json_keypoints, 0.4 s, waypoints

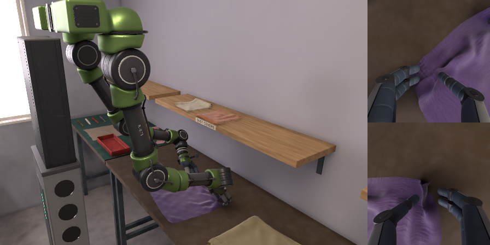R 560 -147 805, 42 13 -90, 10 -99 -10, 36, tips 0 -27 145, 12 26 146, -12 26 147. L 571 92 802, 29 -37 -88, -75 -67 3, 36, tips 0 27 145, 12 -26 147, -12 -25 146. Base. Camera -248 -1029 1607, 52 79 -33, 83 -55 0
{"right": {"points": [509.2, -162.9, 912.4, 557.2, -119.3, 807.5, 562.6, -174.9, 801.9], "thumb": [0.0, -27.3, 145.4], "index": [11.5, 26.1, 146.4], "middle": [-11.5, 25.9, 146.7]}, "left": {"points": [536.2, 136.2, 908.2, 550.6, 73.3, 803.3, 592.2, 110.5, 801.6], "thumb": [0.0, 27.4, 145.2], "index": [11.5, -26.0, 146.6], "middle": [-11.5, -25.1, 145.8]}, "base": [0.0, 0.0, 0.000]}

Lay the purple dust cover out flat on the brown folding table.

{"right": {"points": [510.1, -179.8, 913.5, 558.0, -135.6, 808.7, 563.5, -192.3, 803.0], "thumb": [0.0, -28.2, 145.2], "index": [11.5, 26.5, 146.0], "middle": [-11.5, 26.1, 146.9]}, "left": {"points": [578.0, 136.0, 907.7, 591.7, 72.4, 802.9, 634.1, 110.3, 800.9], "thumb": [0.0, 27.5, 145.1], "index": [11.5, -26.3, 146.5], "middle": [-11.5, -28.2, 147.4]}}
